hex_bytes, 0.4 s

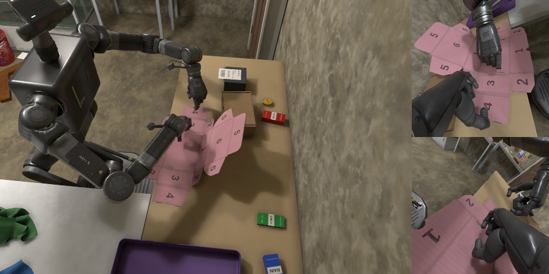R -101 1027 757, 8 100 -1, 2 0 100, 14, tips 17 26 106, 17 68 107, 7 43 74, -10 41 66, -21 39 59. L -51 977 899, -13 99 1, -38 -6 92, 33, tips 15 -13 109, 15 -80 110, 6 -43 74, -10 -40 66, -21 -39 59. Base. Camera 1053, 1 81 59, 100 -1 0

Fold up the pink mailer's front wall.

7A943C7B683170091ED4B800800800800800800800800800800800800800800800BE563B90E9437334DAA76800800800800800800800800800800800800800800800800800800
